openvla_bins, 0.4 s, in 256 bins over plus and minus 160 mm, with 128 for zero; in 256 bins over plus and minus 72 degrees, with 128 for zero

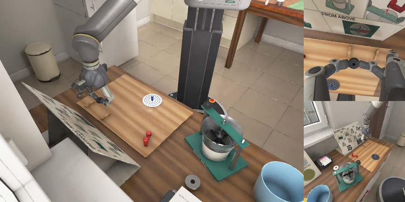R -222 -1 922, 0 74 67, -80 -40 45, 24, tips 0 -26 157, 30 103 173, 0 21 160, -30 100 175. Base. Camera 1461, -1 -74 -68

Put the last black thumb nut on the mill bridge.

146 118 105 128 89 92 16 128 128 128 128 128 128 128 128 128 128 128 128 128 128 128
